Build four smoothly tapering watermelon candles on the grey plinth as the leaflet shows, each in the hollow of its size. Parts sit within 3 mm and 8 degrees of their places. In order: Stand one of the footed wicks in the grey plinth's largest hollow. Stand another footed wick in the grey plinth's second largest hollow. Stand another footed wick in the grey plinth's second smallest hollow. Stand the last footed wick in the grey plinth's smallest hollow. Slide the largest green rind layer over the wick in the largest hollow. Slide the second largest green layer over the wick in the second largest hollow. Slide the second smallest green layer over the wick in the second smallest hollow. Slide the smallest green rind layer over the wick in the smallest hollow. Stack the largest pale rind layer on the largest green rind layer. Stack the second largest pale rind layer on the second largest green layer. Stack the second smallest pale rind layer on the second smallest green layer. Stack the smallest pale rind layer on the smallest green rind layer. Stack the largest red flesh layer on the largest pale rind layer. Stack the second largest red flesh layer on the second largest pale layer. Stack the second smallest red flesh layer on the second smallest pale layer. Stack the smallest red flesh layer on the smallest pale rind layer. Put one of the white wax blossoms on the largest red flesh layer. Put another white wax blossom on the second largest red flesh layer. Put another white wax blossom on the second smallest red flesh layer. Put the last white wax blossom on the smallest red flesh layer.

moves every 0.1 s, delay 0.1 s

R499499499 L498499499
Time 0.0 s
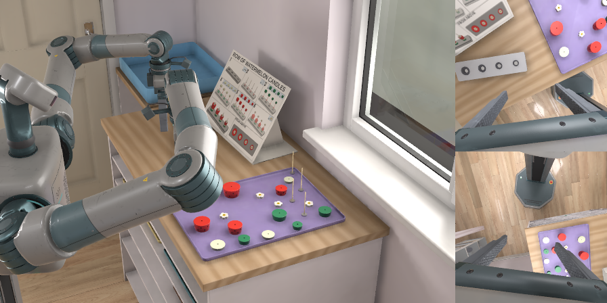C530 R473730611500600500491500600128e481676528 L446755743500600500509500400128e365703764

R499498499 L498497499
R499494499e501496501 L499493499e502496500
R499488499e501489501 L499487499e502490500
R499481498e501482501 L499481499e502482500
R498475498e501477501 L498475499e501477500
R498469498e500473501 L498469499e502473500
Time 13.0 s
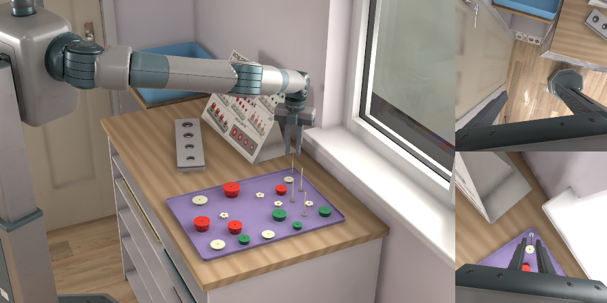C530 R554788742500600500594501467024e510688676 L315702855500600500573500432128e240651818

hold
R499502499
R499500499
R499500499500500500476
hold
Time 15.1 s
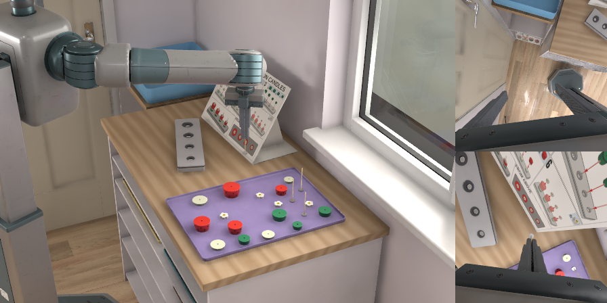C530 R511779760500600500598500482001e510681679 L315702855500600500573500432128e240651818

R452494550500492500500e488500553
R455495553501492500500e485501556
R457495554501491500500
R458495555501491500500
R458495555501491500500
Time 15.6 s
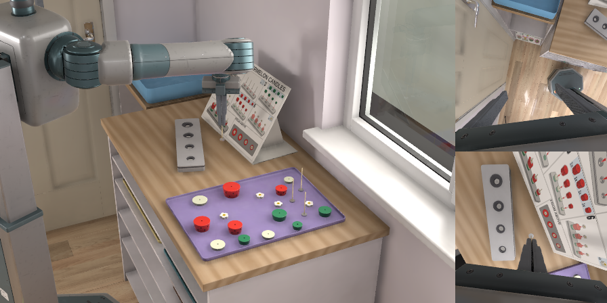C530 R491777782500600500600500494001e505680700 L315702855500600500573500432128e240651818

R458495555501492500500
R458496555501492500500
R458496555500492500500
R459496555500493500500
R460496553501495500500
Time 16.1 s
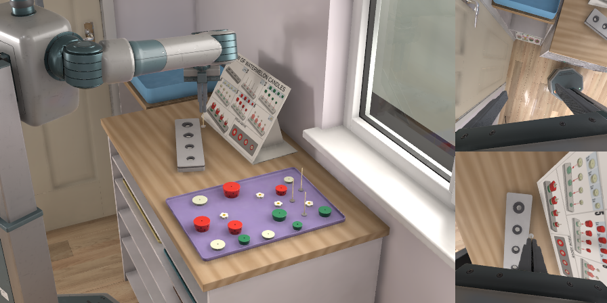C530 R474776805500600500600500506001e493682723 L315702855500600500573500432128e240651818

R463497549
R469499540
R477502530
R485505519
R491507510
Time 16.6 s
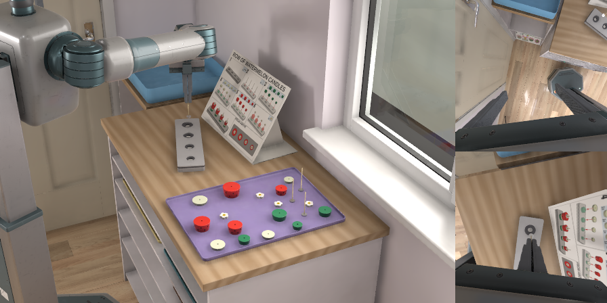C530 R460776824500600500600500510001e476686742 L315702855500600500573500432128e240650818

R496506504
R499505501
hold
hold
hold
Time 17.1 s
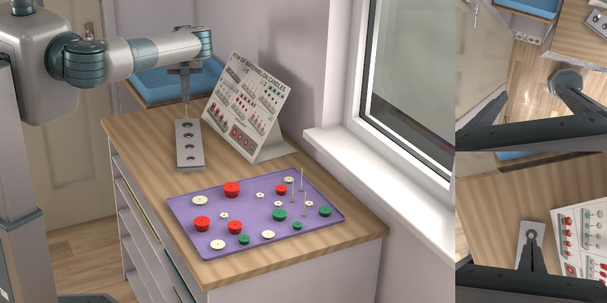C530 R459779825500600501600500509001e474687744 L315702855500600500573500432128e240650818

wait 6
R500504497
R501509496
R501514496
R502515497
R501515497
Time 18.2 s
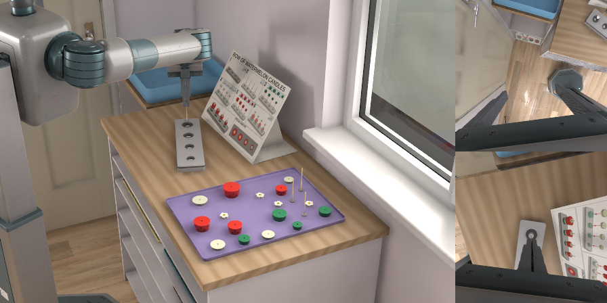C530 R459782825499600501600500510001e474690743 L315702855500600500573500432128e240651818

R500514498
R500511498
R500508498
hold
hold
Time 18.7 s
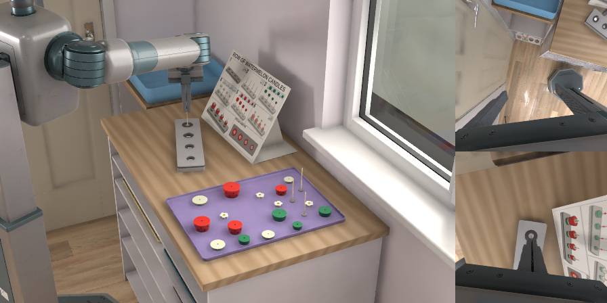C530 R459787825500600501600500510001e473692744 L315702855500600500573500432128e240651818

hold
hold
hold
R500500499500500500522
hold
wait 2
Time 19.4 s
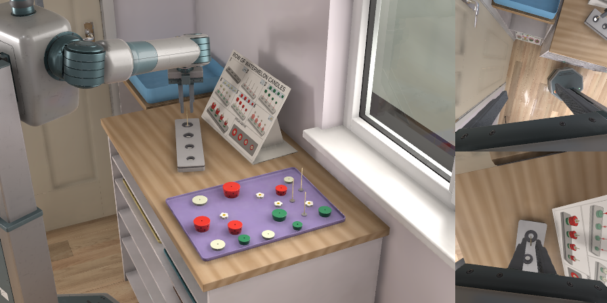C530 R459788825500600501600500510023e473693744 L315702855500600500573500432128e240651818

R500497498
R500489498
R502479496
R510472486
R521471474
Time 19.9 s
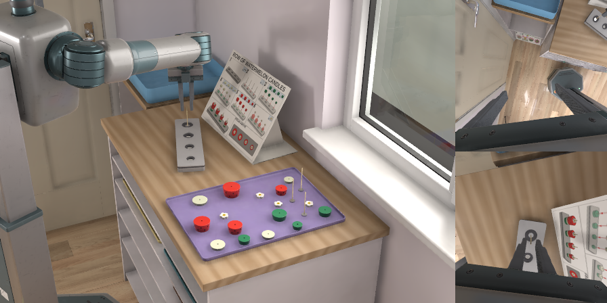C530 R459784824500600501600500510023e474691743 L315702855500600500573500432128e240651818

R534478460
R542487451e539485460
R547495445
R548498443
R549499443499500500500
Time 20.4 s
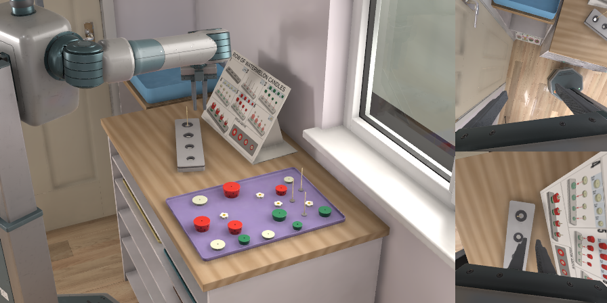C530 R475777808500600501600500510023e489684729 L315702855500600500573500432128e240650818

R548499444
R548500444
R548500444
R549500443
R549499443
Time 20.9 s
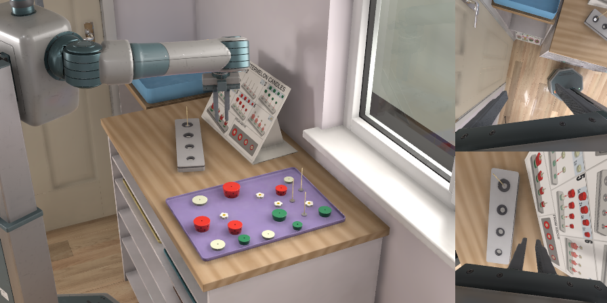C530 R497778783500600501600500510023e504682702 L315702855500600500573500432128e240651818

R548499443
R548500444e512496451
R548500444e510495453
R548500444
R548500443
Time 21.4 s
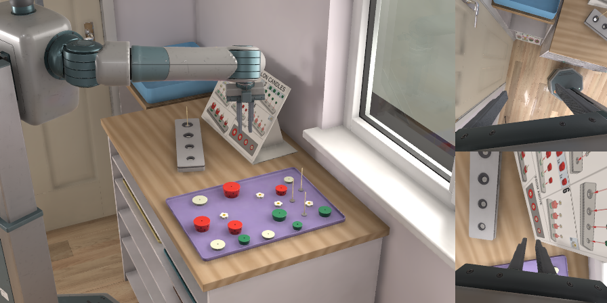C530 R516778763500600501600500510023e509680685 L315702855500600500573500432128e240650818

R548499444
R549499444
R549500444
R548500444
R548500444e499498470
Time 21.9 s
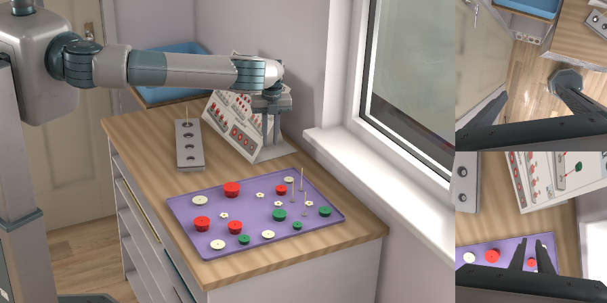C530 R538778738500600501600500510023e511680663 L315702855500600500573500432128e240651818

R547500445
R545500448
R537503456
R528505466
R518507478
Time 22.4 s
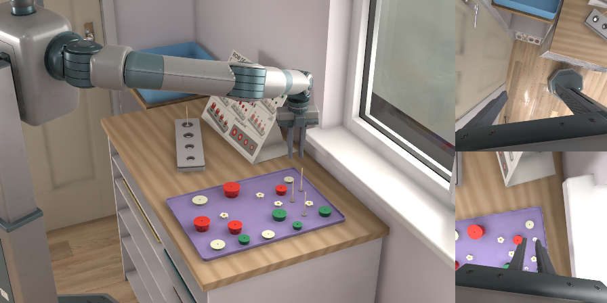C530 R556779719499600501600501510023e511680653 L315702855500600500573500432128e240651818

R511507486
R505507493
R502505496
hold
hold
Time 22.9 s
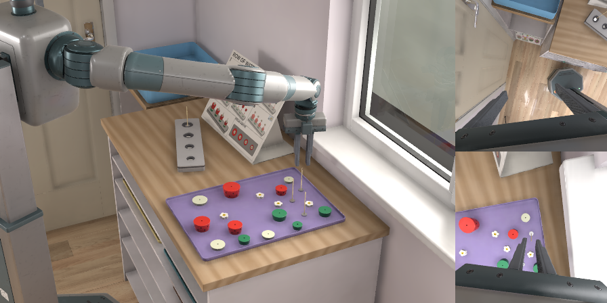C530 R559782715500600500600500510023e511682652 L315702855500600500573500432128e240651818

hold
R500505499
R500510499
R500516499
R500518499
R499517499
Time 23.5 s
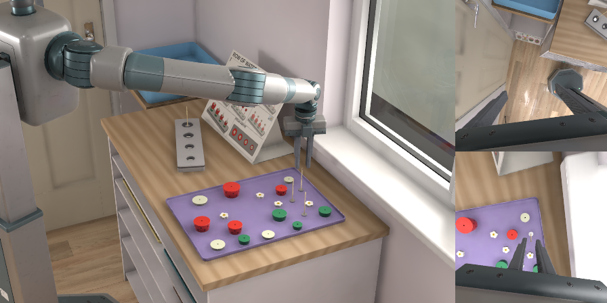C530 R559785715500600500600500510023e511683653 L315702855500600500573500432128e240651818

R499514499
R499511499
R499507499
hold
R500501499
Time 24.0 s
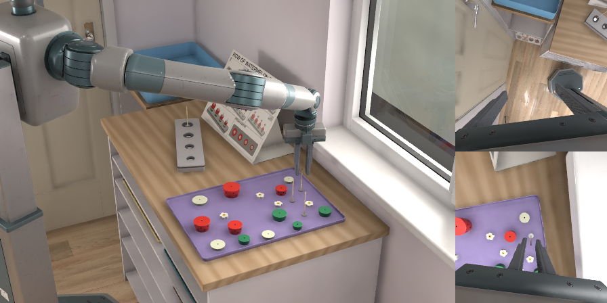C530 R559791715500600500600500510023e510687655 L315702855500600500573500432128e240651818

R500500499
R500500499500500500476
hold
R499499499
hold
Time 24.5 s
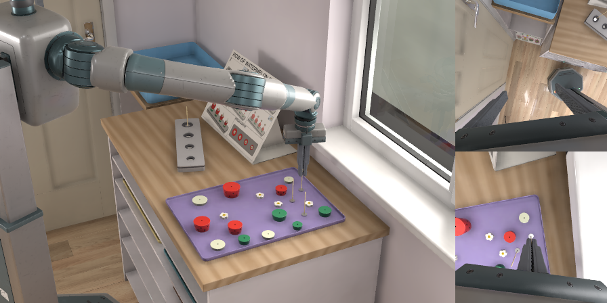C530 R559791715500600500600500510002e510687656 L315702855500600500573500432128e240650818

R499494499
R498486500
R490479507
R477477520
R463481532
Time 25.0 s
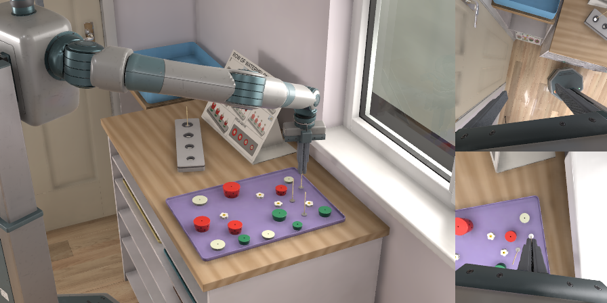C530 R559788716500600500600500510001e510685654 L315702855500600500573500432128e240651818

R454487542e502490514
R450492546e502492520
R448494547e502494525
R448494546e502497529
R447494546
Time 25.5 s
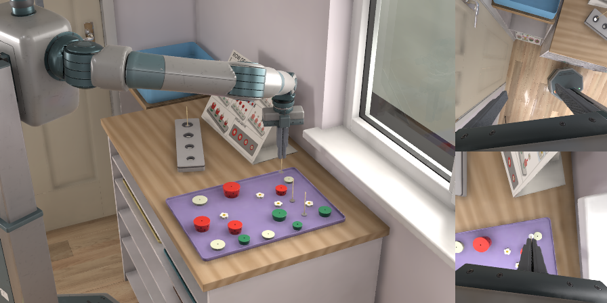C530 R539783734500600500600500510001e511681661 L315702855500600500573500432128e240651818

R447494546
R447495547
R448495547
R448495547
R448495546e494500546
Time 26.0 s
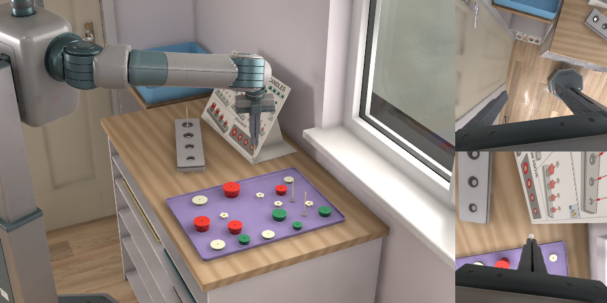C530 R519781751500600500600500510001e511681672 L315702855500600500573500432128e240651818

R448494547e492499549
R448494547e490500551
R448495546e488503551
R448495546e486502551
R448494547
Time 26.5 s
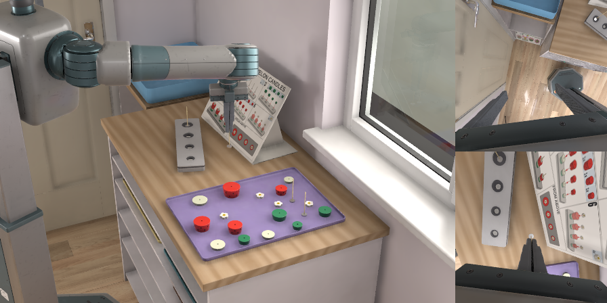C530 R497779771500600500600500510001e508681692 L315702855500600500573500432128e240651818

R448494547
R448494546
R449494545
R451495543
R457497538
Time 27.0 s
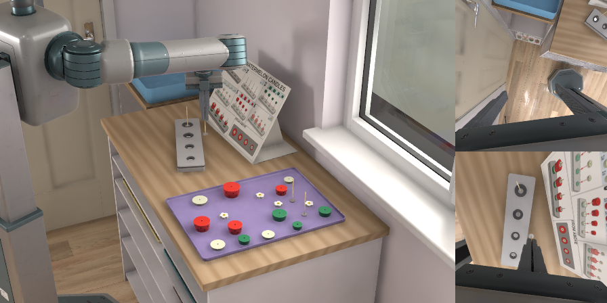C530 R476777790500600500600500510001e499682713 L315702855500600500573500432128e240651818

R466500530
R476504520
R486506512
R492507506
R497505502501500500500
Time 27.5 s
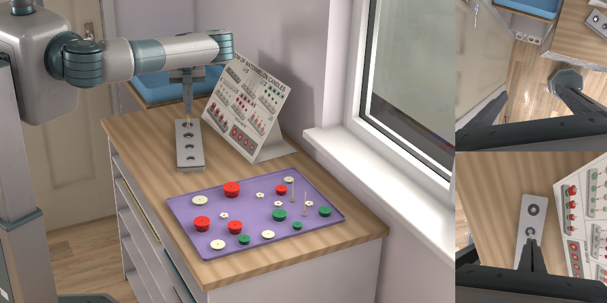C530 R462778803500600500600500510001e491684726 L315702855500600500573500432128e240651818

R499503500
hold
R500500498
hold
hold
hold
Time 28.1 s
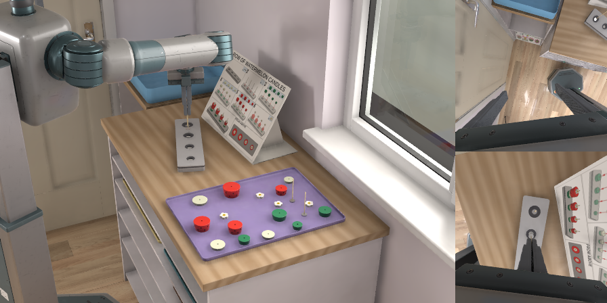C530 R461779803500600501600500510001e490685727 L315702855500600500573500432128e240651818

hold
hold
R500499498
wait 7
R500504498
R500509498
R500514498
R500515499
R500515499
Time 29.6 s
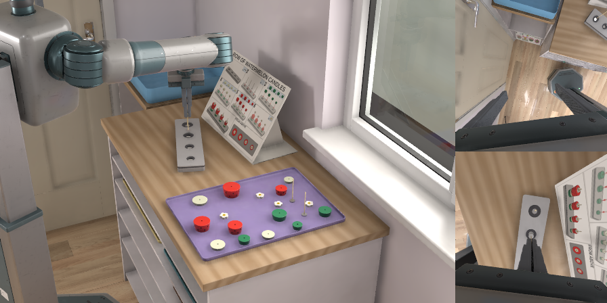C530 R461782803500600500600500510001e490687727 L315702855500600500573500432128e240651818

R500513499
R500511499
R500508498
R500505498
hold
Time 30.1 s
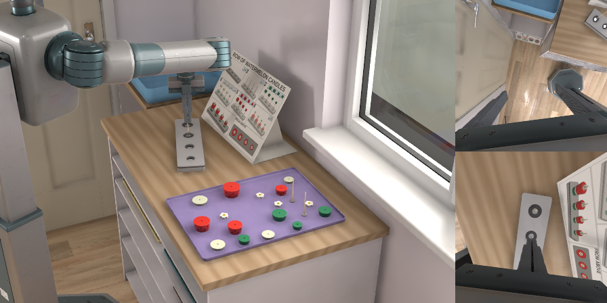C530 R461788803500600500600500510001e489690727 L315702855500600500573500432128e240651818

hold
R501500498500500500522
hold
hold
R500499499
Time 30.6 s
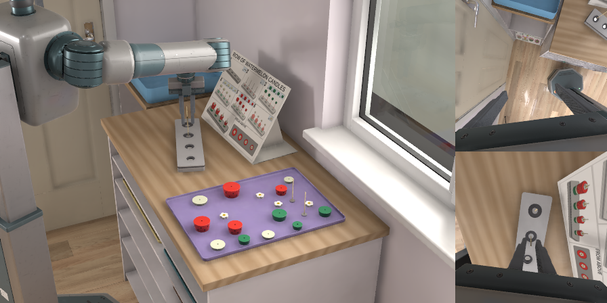C530 R461788803500600500600500510023e489691727 L315702855500600500573500432128e240651818

R500494499
R499484499e500489504
R505475492
R515470480
R528474465
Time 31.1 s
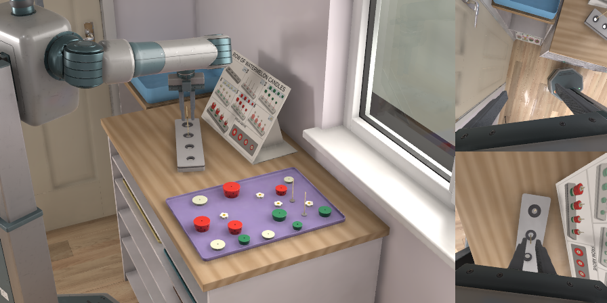C530 R463782801500600501600500510023e491686725 L315702855500600500573500432128e240651818

R538483453
R544492445
R546498442
R546499442
R546499442e521493443
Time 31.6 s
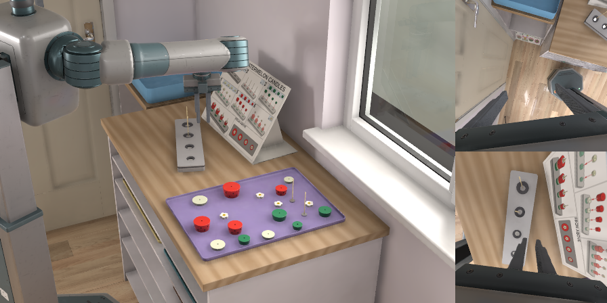C530 R478778783500600501600500510023e502682708 L315702855500600500573500432128e240651818

R547499442e518492443
R547499442
R547500442
R547500442
R547500442
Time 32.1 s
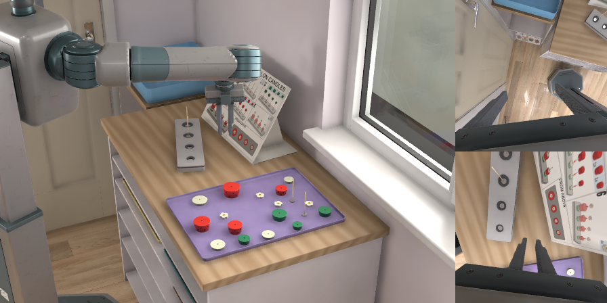C530 R498778760500600501600500510023e510679683 L315702855500600500573500432128e240651818

R547499442
R547499442e501496448
R547499442e499494451
R547500442e497496453
R546500442e496496457
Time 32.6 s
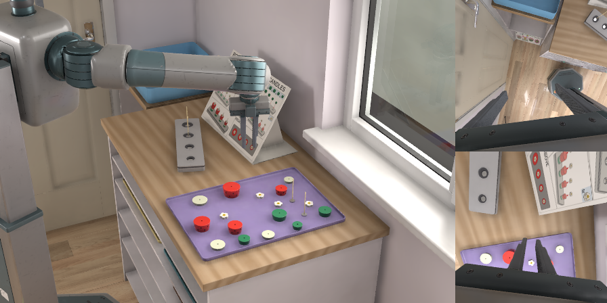C530 R518778737500600501600500510023e512678660 L315702855500600500573500432128e240651818

R547500442
R547499442
R546499443
R545499444
R540501450
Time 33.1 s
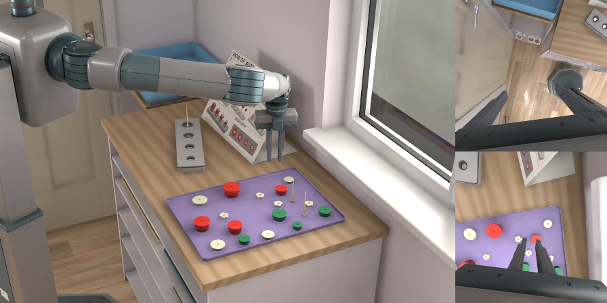C530 R540778712499600501600501510023e509677639 L315702855500600500573500432128e240651818

R533504459
R522506471
R514508482
R507507490
R503506495
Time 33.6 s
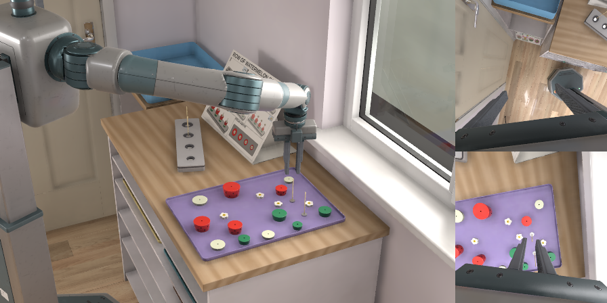C530 R550781700499600501600500510023e507679634 L315702855500600500573500432128e240651818

R501504498
R500502499e501498504
hold
hold
hold
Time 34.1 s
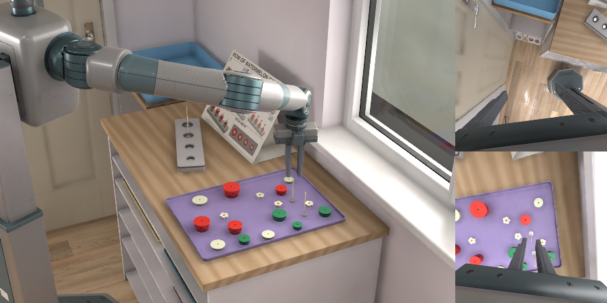C530 R550782700500600501600500510023e508678635 L315702855500600500573500432128e240651818

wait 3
R499499500
hold
hold
R499504500
R499510499
R499516499
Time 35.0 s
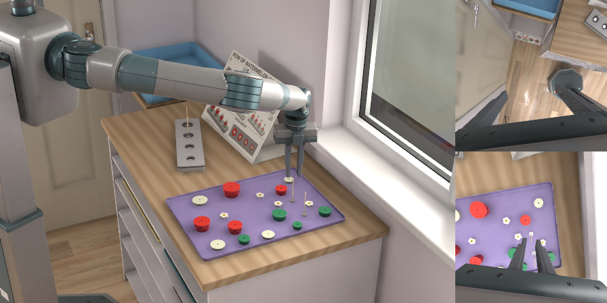C530 R550783700500600500600500510023e508678635 L315702855500600500573500432128e240651818

R499518499
R500517500
R499514499
R500510500
R499506500
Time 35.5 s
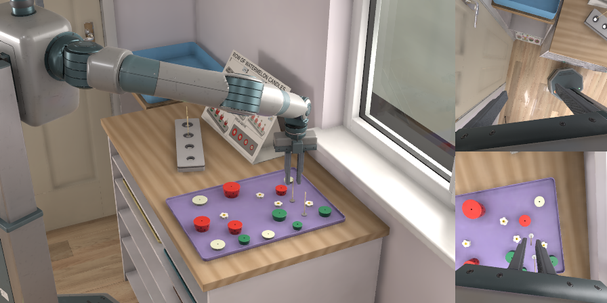C530 R550790700500600500600500510023e508681637 L315702855500600500573500432128e240651818

R499503499
R499501499
hold
R499499499500500500476
hold
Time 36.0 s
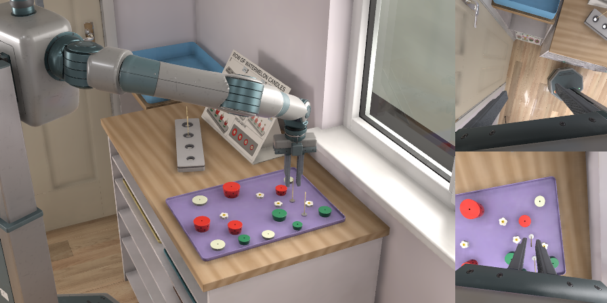C530 R550791700500600500600500510023e508682638 L315702855500600500573500432128e240651818

hold
hold
R499494499
R499486500
R492478507
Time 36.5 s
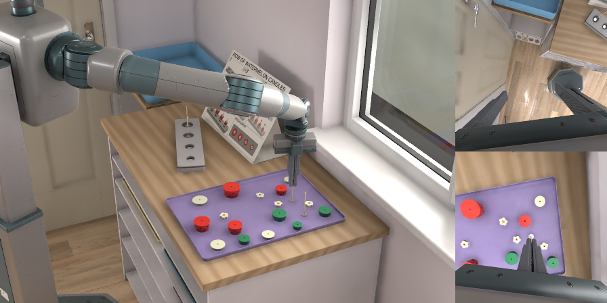C530 R550790700500600500600500510001e508682637 L315702855500600500573500432128e240651818

R480474518
R467476531
R457482541e505491516
R451489547
R449493549
